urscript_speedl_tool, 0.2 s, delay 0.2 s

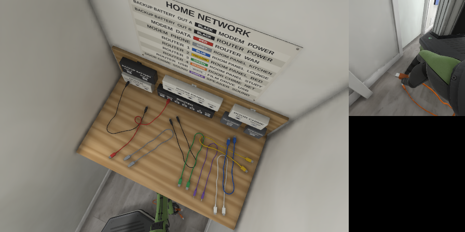R 13 1811 -114, 55 83 -10, -18 0 -98, 3, tips 16 34 124, 16 60 125, 6 45 62, -10 43 56. Base. Camera 2063, -1 95 31, 100 1 0

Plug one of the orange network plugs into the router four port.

speedl(in_tool([0.055, -0.001, -0.083, 0.00, 0.00, 0.00]), a=5)
rq_move(255)
set_thumb([0.000, 0.000, 0.000])
set_index([0.000, 0.000, 0.000])
set_middle([0.000, 0.000, 0.000])
set_ring([0.000, 0.000, 0.000])
set_base([0.000, 0.000, 0.00])
